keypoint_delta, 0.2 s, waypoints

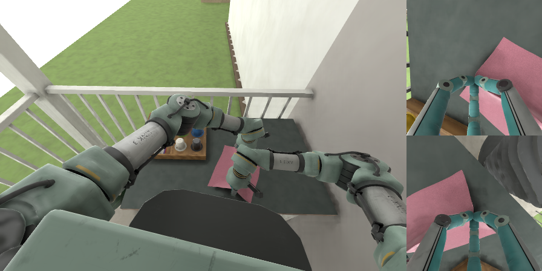R 132 652 231, -1 100 -2, -99 -1 -17, 0, tips 0 -10 145, 5 3 144, -6 3 144. L 208 650 441, 13 94 31, 66 16 -74, 1, tips 0 9 145, 6 -4 144, -8 -5 145. Base. Head 12 52. Camera 708, 0 79 62, 100 0 0

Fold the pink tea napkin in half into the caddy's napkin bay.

R500460500t500510495i488494492m512493492 L500460500497499503503501497t500489494i487507492m514508491 B500500500 E501500
